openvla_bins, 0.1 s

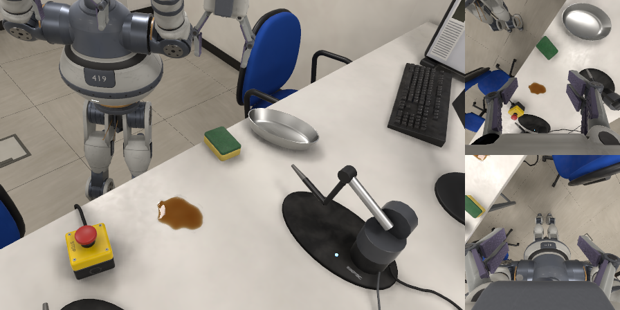R -345 -286 797, -11 70 70, -99 -10 -6, 120. L -23 -215 787, -12 73 68, 98 18 -3, 89. Camera 707, 11 -70 -70

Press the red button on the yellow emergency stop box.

128 128 128 128 128 128 255 120 139 124 120 145 141 157
